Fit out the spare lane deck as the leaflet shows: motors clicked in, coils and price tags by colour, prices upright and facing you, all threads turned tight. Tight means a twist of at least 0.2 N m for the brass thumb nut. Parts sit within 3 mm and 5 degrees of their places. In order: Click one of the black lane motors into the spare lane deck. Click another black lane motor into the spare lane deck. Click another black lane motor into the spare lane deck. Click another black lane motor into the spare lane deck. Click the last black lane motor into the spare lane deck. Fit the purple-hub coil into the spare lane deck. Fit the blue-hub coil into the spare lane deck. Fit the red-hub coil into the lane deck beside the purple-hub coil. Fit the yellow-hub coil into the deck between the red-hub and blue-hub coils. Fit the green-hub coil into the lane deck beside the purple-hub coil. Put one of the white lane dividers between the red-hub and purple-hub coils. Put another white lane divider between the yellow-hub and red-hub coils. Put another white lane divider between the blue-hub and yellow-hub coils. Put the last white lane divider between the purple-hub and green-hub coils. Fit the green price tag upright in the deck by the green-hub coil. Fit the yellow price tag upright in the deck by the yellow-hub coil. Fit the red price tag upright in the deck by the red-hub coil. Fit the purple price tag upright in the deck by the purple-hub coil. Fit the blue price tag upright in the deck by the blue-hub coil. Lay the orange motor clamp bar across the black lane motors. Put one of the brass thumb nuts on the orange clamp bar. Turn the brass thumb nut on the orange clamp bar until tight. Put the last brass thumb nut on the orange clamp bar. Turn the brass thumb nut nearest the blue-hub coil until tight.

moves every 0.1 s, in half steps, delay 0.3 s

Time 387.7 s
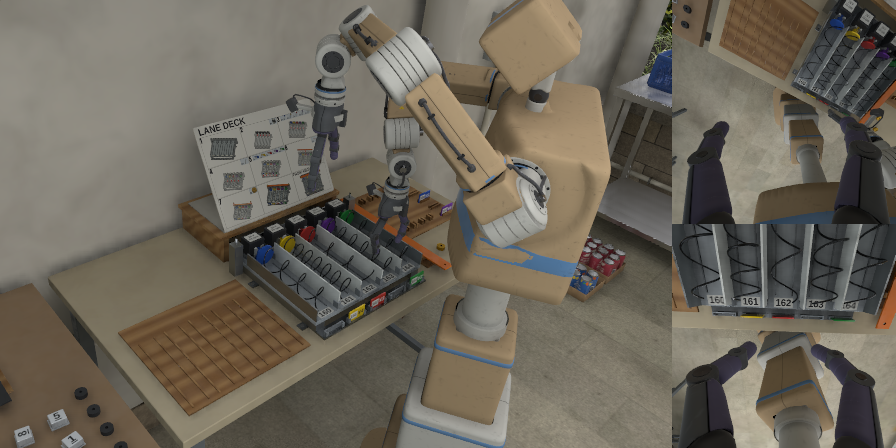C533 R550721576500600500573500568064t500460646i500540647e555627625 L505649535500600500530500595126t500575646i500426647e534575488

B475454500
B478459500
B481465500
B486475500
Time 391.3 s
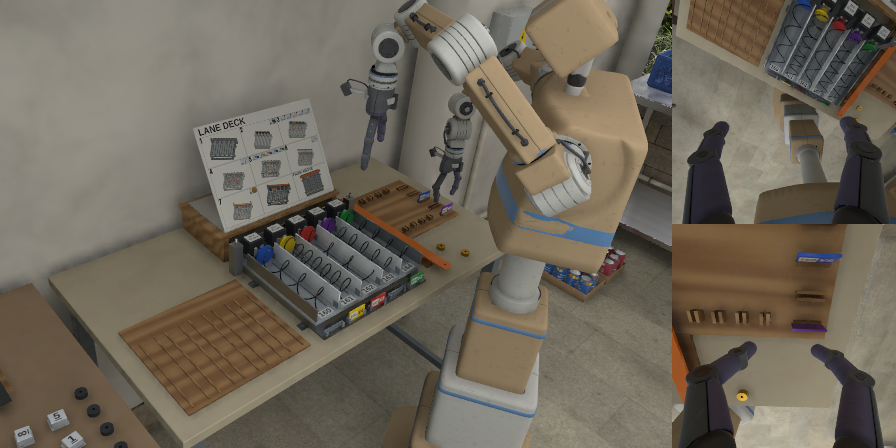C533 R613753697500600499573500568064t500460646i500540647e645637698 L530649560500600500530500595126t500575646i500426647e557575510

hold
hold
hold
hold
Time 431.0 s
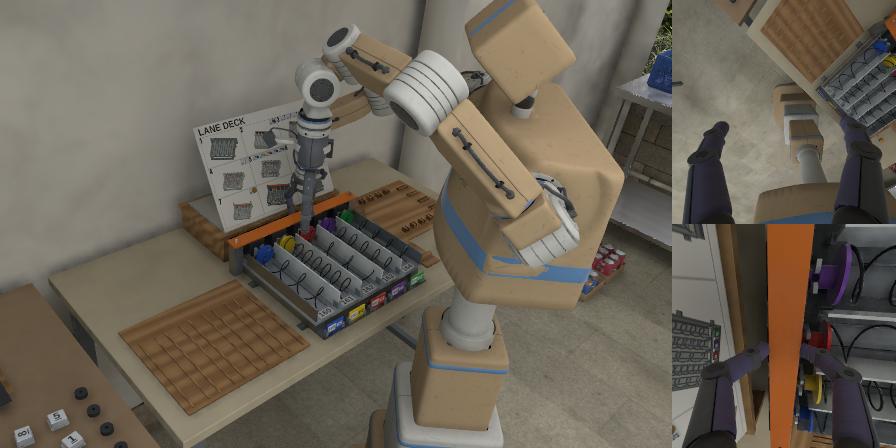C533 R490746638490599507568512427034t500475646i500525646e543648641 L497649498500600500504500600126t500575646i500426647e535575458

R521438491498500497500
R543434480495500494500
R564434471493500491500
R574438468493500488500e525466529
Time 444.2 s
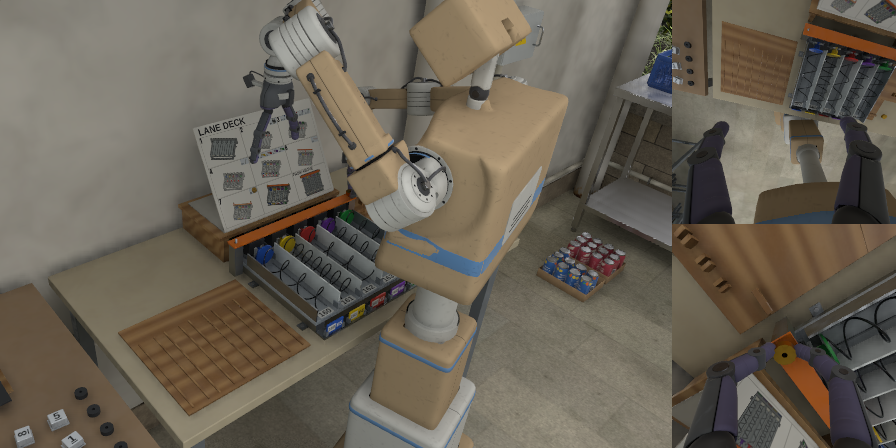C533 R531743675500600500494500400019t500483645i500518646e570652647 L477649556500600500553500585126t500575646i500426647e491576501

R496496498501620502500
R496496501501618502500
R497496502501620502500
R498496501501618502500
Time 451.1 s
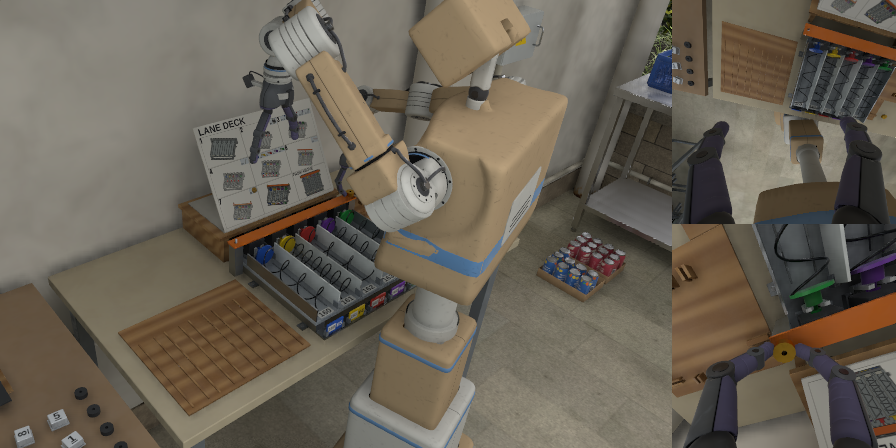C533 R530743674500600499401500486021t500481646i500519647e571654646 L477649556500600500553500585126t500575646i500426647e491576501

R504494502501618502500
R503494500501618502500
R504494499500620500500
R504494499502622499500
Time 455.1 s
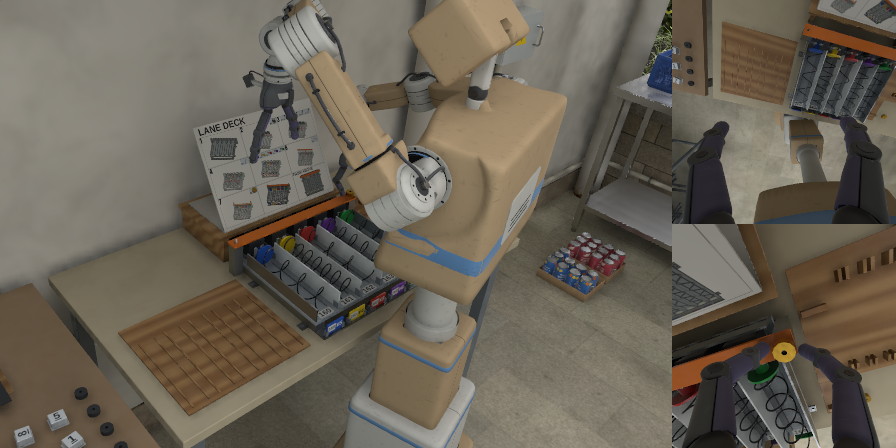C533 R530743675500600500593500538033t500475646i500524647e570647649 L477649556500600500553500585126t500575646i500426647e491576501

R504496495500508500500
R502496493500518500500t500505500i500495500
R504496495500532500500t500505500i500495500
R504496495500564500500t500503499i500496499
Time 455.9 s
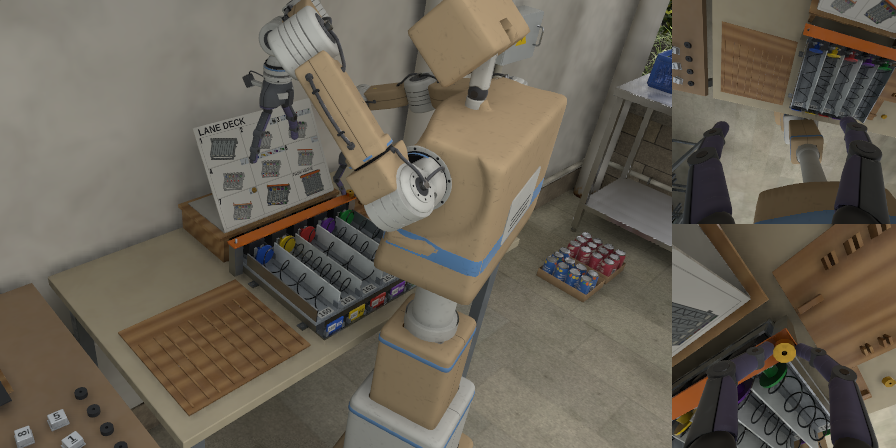C533 R530743675500600500600500494023t500481646i500520647e570648648 L477649556500600500553500585126t500575646i500426647e491576501

R502494493501620502500
R502494493500620500500
R501494494500620500500
R501494494500622500500
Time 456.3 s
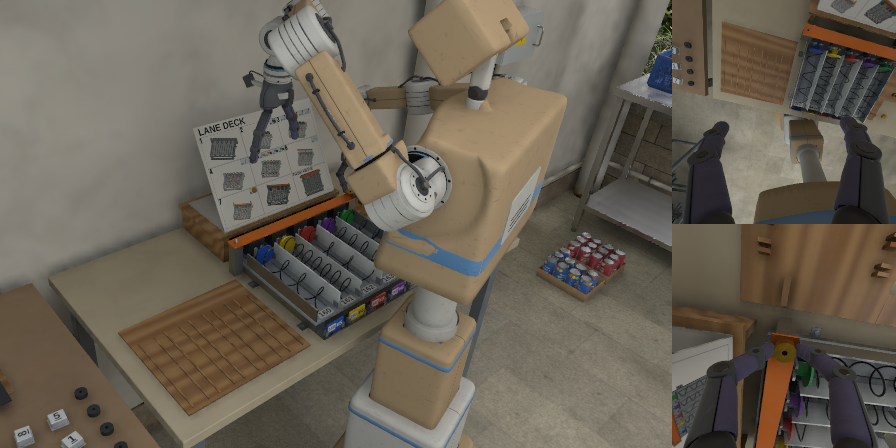C533 R530744675500600500561500421021t500482646i500519646e571651648 L477649556500600500553500585126t500575646i500426647e491576501

R501494494501618502500
R501494494501618502500
R499494496500618500500
R499494496500620500500
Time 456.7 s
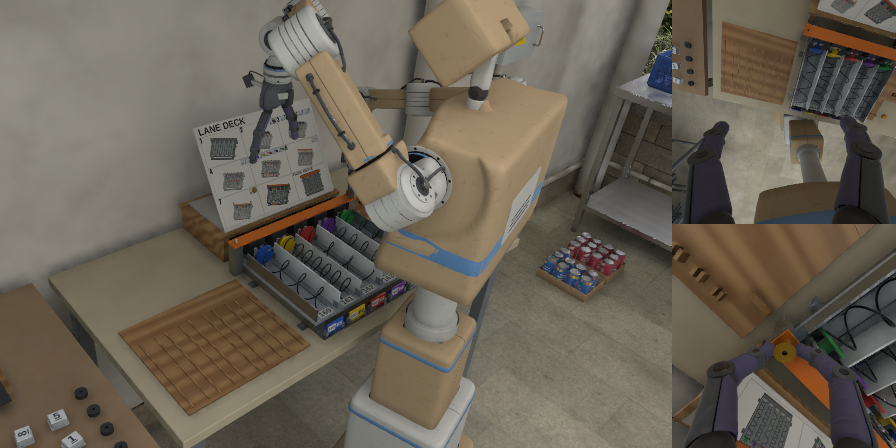C533 R530744675500600500481500402021t500482646i500519646e571652647 L477649556500600500553500585126t500575646i500426647e491576501

R500494497501620502500
R500494497503620500500
R500494497501620502500
R502494499501620502500
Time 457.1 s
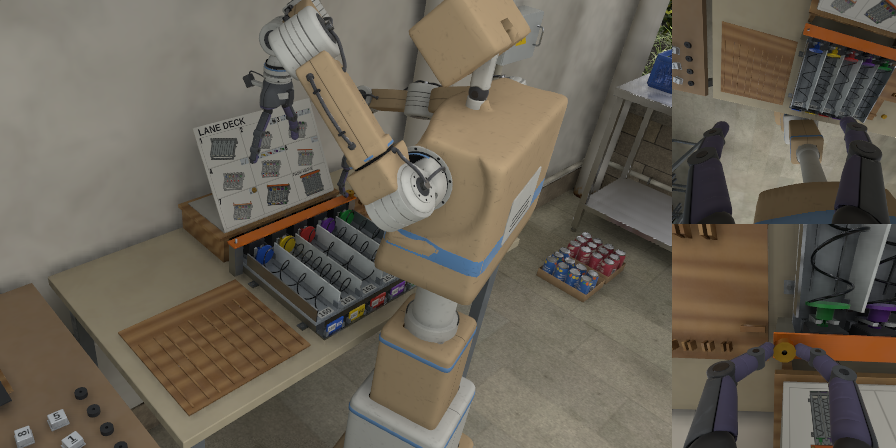C533 R530744674500600500414500449021t500482646i500519646e571654647 L477649556500600500553500585126t500575646i500426647e491576501

R502494499501620502500
R502494499500618500500
R502494499500618500500
R502494499502620499500
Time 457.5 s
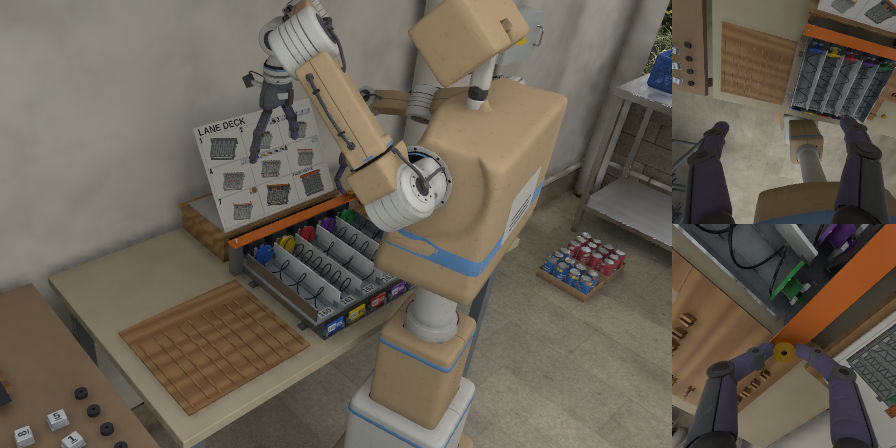C533 R530744674500600500405500531021t500481646i500518646e573656646 L477649556500600500553500585126t500575646i500426647e491576501

R504494499503622500500
R504494499503622500500
R504494499501614502500
R505494496500572500500
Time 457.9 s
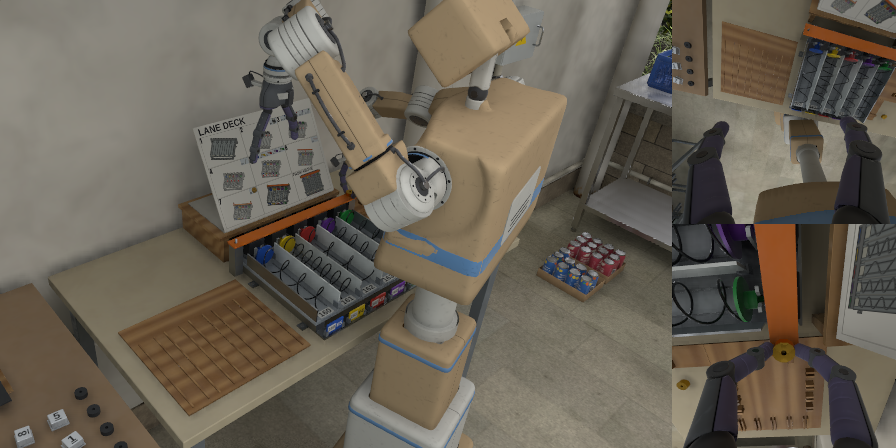C533 R530744674500600500470500595021t500481646i500518646e573658646 L477649556500600500553500585126t500575646i500426647e491576501

R505494496502528499500
R505494496502506499500
hold
Rt500510497i500486495
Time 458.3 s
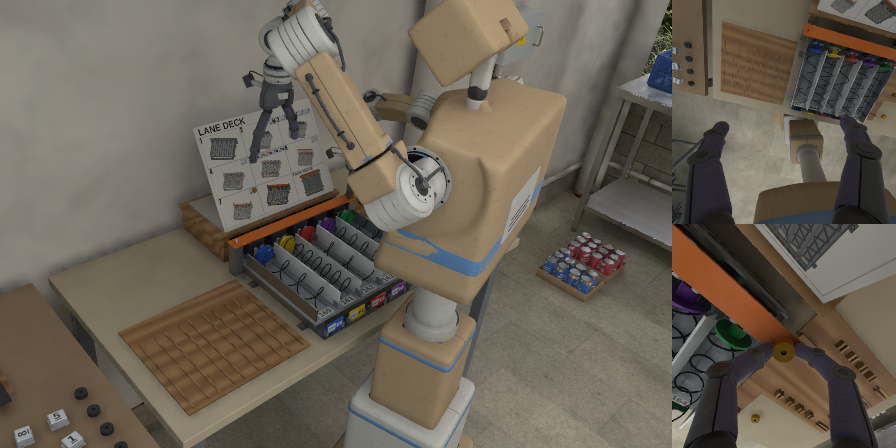C533 R530744675500600500513500599021t500481646i500518646e574659646 L477649556500600500553500585126t500575646i500426647e491576501

R505494496500492500500t500503499i500495499
R505494496500480500500t500499500i500501500
R505494496501442502500t500497500i500503500
R505494496503402500500t500496500i500505500
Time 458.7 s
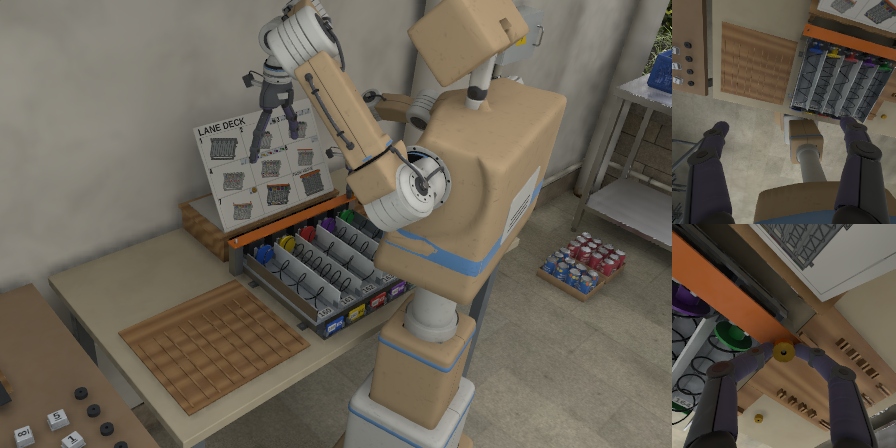C533 R530744675500600499510501599022t500480646i500519647e574659646 L477649556500600500553500585126t500575646i500426647e491576501

R502494496502382499500
R499494496500380500500
R501496494500378500500t500499500
R504496495500378500500
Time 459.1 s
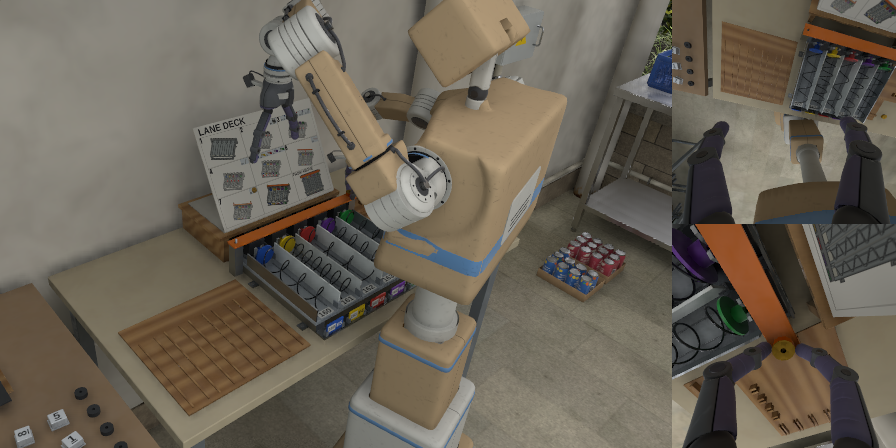C533 R530744675500600500456500590030t500476646i500523647e574658646 L477649556500600500553500585126t500575646i500426647e491576501

R504494495500380500500i500501500
R504494495500380500500
R505494494500380500500
R504494495500378500500
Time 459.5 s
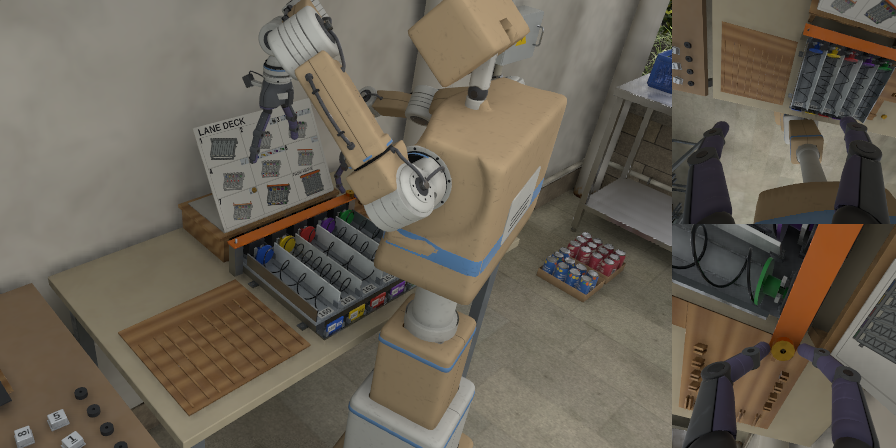C533 R530744675500600500401500516032t500475646i500524647e572656646 L477649556500600500553500585126t500575646i500426647e491576501

R504494495500378500500
R502496493500380500500
R504496492500380500500
R502494493500380500500
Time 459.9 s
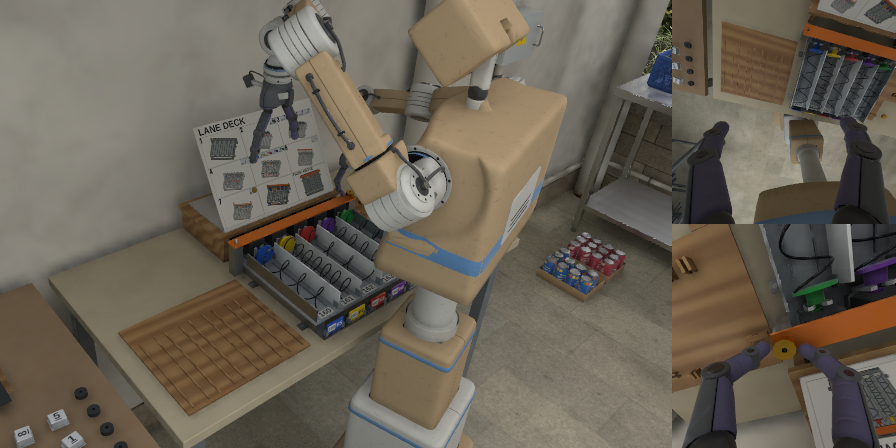C533 R530744675500600500418500443033t500475646i500525647e571654646 L477649556500600500553500585126t500575646i500426647e491576501

R505494494500380500500
R504494495501378502500
R505496494501380502500
R505496494500382500500
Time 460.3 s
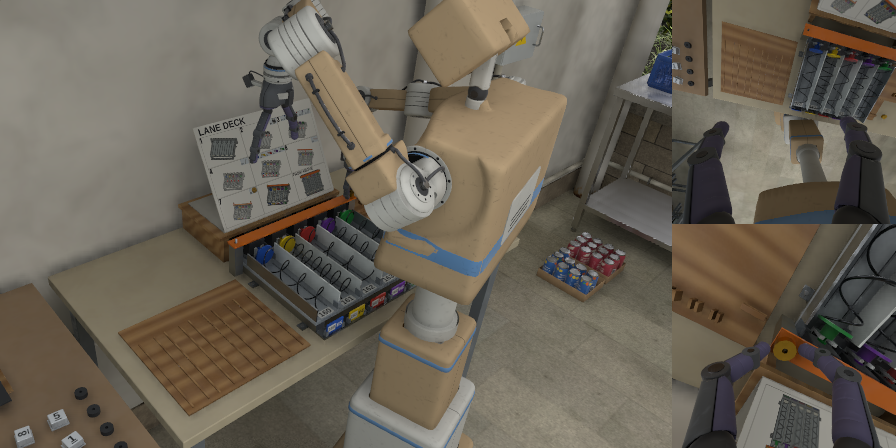C533 R530744675500600500490500401033t500475646i500525647e570652646 L477649556500600500553500585126t500575646i500426647e491576501

R502494493500378500500
R501494494500378500500
R504494495502380499500e496484501
R504494495501380502500
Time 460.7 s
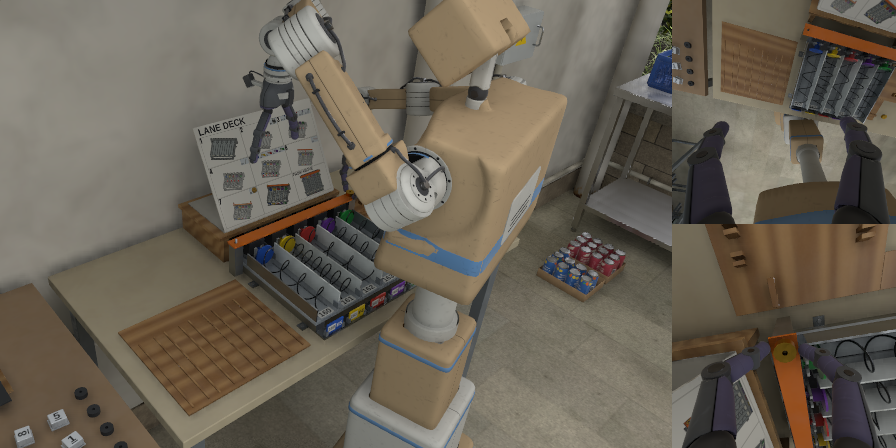C533 R530744675500600499576500435033t500475646i500525647e570651647 L477649556500600500553500585126t500575646i500426647e491576501

R507496492500380500500
R505496494500386500500
R504496495500426500500
R502494496500472500500
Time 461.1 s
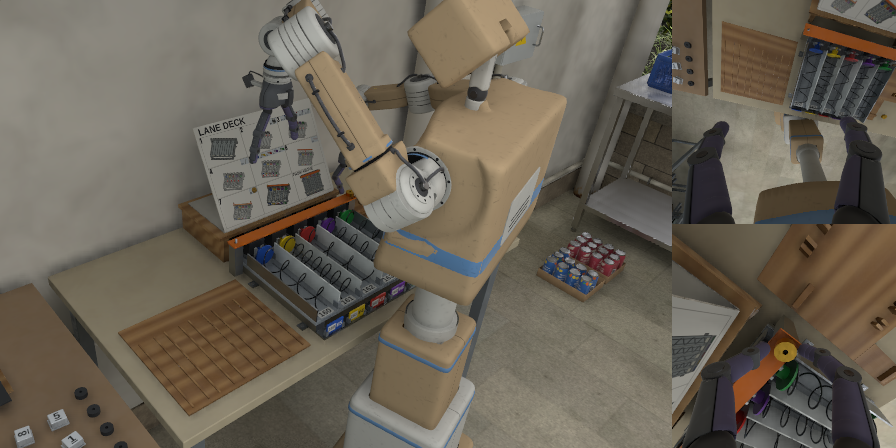C533 R530744675500600500600500503033t500475646i500525647e570648649 L477649556500600500553500585126t500575646i500426647e491576501

hold
R504496495
hold
hold
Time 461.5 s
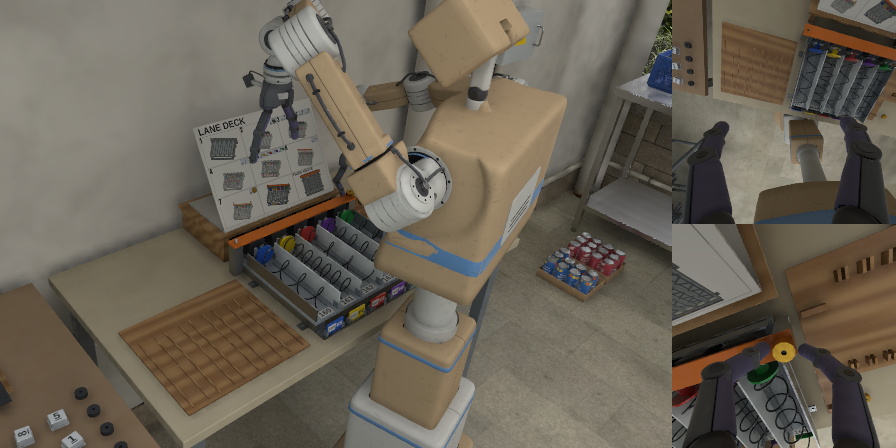C533 R530743675500600500593500536033t500475646i500525647e570647649 L477649556500600500553500585126t500575646i500426647e491576501

R504494495501504502500t500506500i500494500
R504494495501510502500
R504496495500518500500
R504496495500530500500t500501500i500494500
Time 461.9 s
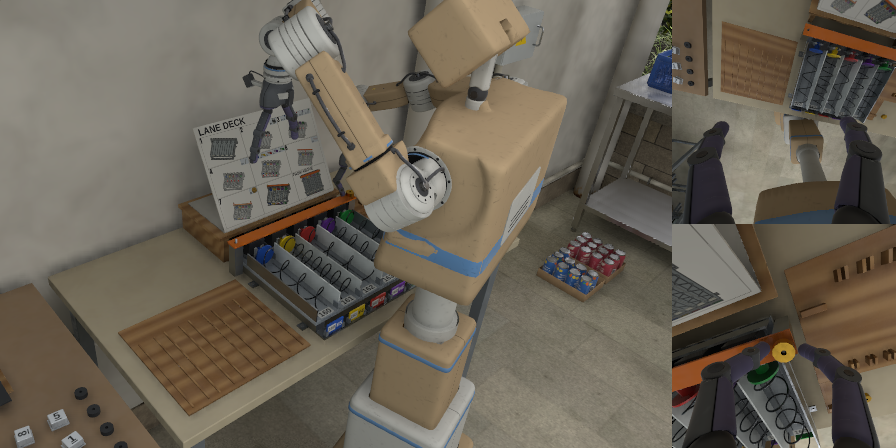C533 R530743675500600500594500534028t500478646i500522647e570647649 L477649556500600500553500585126t500575646i500426647e491576501

R502496493500564500500t500503499i500496499
R504496495500596500500t500508497i500489496
R502496493500614500500t500513495i500483493
R502496493500618500500t500514495i500480492
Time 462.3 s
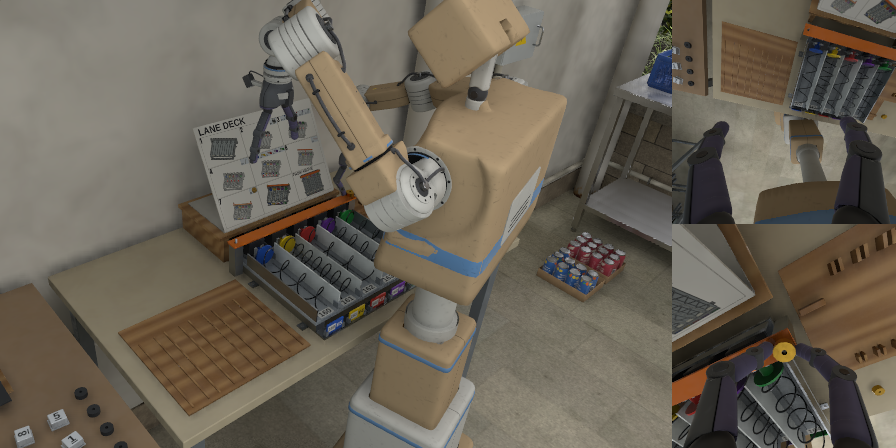C533 R530743675500600500600500501024t500480646i500520647e571647649 L477649556500600500553500585126t500575646i500426647e491576501

R502496493500618500500i500480492
R502496493500618500500
R502494493500620500500
R502494493500620500500
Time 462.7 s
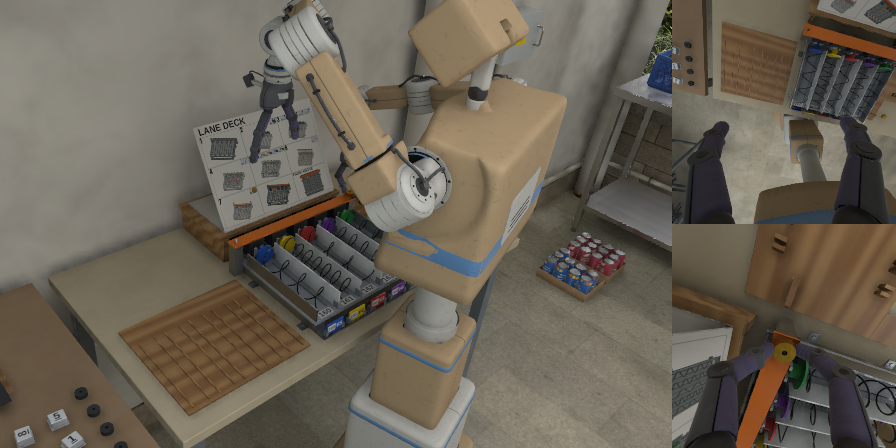C533 R530744675500600500568500427021t500482646i500519647e571650648 L477649556500600500553500585126t500575646i500426647e491576501

R501496494500620500500
R501496494501618502500
R501494494501618502500
R501494494501620502500
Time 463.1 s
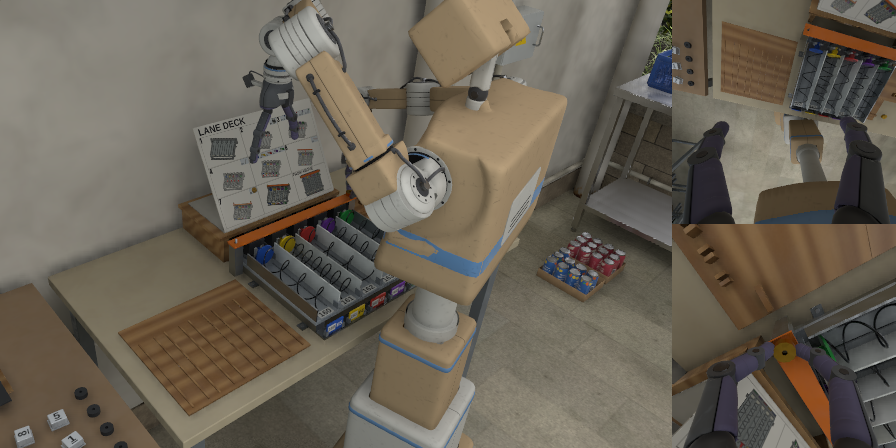C533 R530744675500600499501499400021t500482646i500519647e570652647 L477649556500600500553500585126t500575646i500426647e491576501

R500494497500618500500
R500494497500620500500
R500496497500620500500
R500496497503618500500
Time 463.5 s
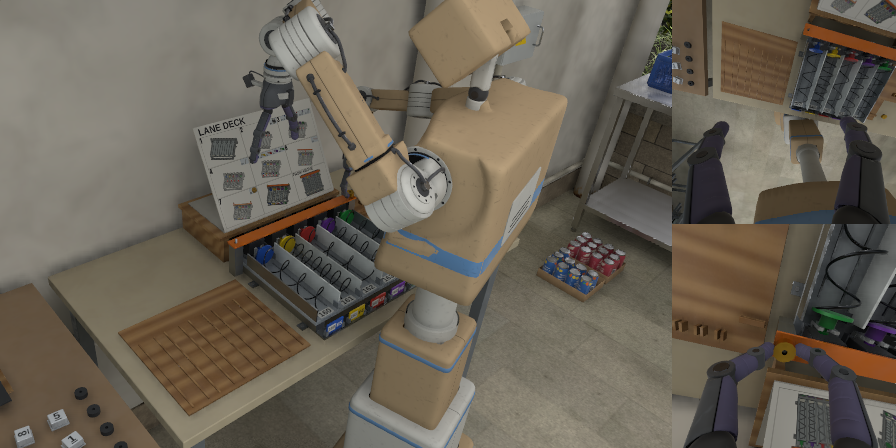C533 R530744674500600500427500432021t500482646i500519647e571654647 L477649556500600500553500585126t500575646i500426647e491576501

R500494497503620500500
R502494499501620502500
R502494499501618502500
R502494499501618502500
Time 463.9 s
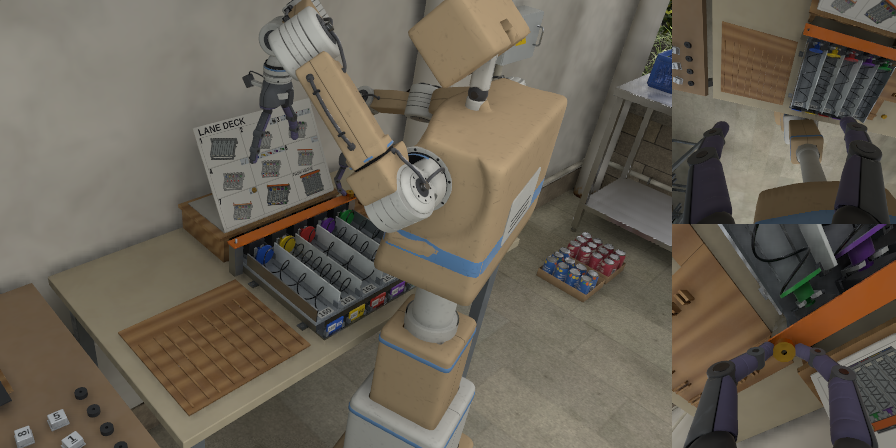C533 R530744674500600500400500510021t500481646i500519647e572655646 L477649556500600500553500585126t500575646i500426647e491576501

R503494498500620500500
R504494499500618500500
R503496498502618499500
R503496498503610500500
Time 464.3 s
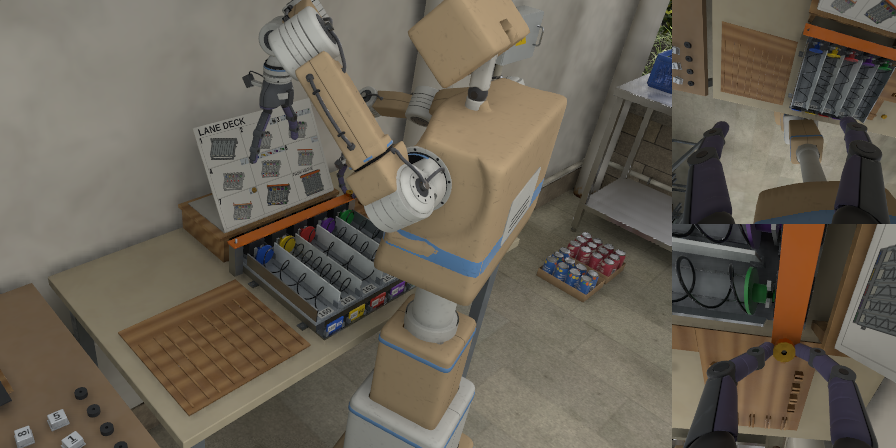C533 R530744674500600499450501587021t500481646i500519647e573657646 L477649556500600500553500585126t500575646i500426647e491576501

R503494498503572500500
R506494498500532500500
R503494498500506500500
hold
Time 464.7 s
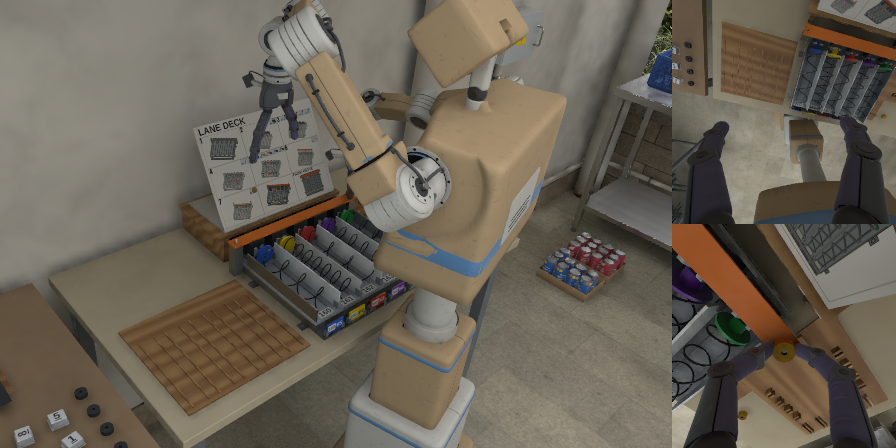C533 R530744674500600500510500599021t500481646i500519647e574659646 L477649556500600500553500585126t500575646i500426647e491576501

Rt500510496i500485494
R505496496503494500500t500503499i500495499
R505496496502480499500t500499500i500501500
R505494496500442500500t500497500i500503500
